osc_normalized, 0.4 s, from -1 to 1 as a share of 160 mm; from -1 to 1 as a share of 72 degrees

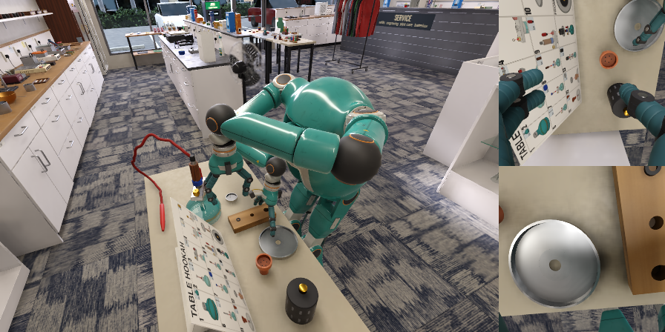R 326 111 93, 24 7 -97, -14 -98 -10, 126, tips 0 -94 133, 12 93 134, -12 93 134. L 478 196 352, 1 1 -100, -99 17 -1, 74, tips 0 46 146, 12 -45 146, -12 -45 147. Base. Camera 614 698 818, -30 -76 -58, -92 40 -4

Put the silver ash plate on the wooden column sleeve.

[-0.132, 0.268, -0.003, -0.028, 0.126, -0.037, -1.00, 0.000, 0.000, 0.000, 0.000, 0.000, 0.000, 0.000, 0.000, 0.000, 0.000, 0.000, 0.000, 0.000, 0.000, 0.000, -0.18, 0.000, 0.000, 0.000, 0.000, 0.000, 0.000, 0.000, 0.000, 0.000, 0.000, 0.000, 0.000]
